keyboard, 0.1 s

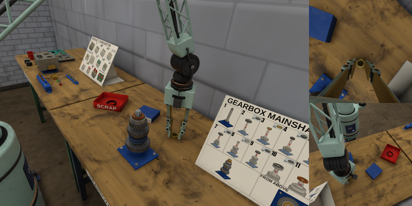R 127 549 689, 0 100 0, 96 0 -29, 33. Camera 578, 3 50 87, 100 -5 0

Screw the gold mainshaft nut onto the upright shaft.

> x33
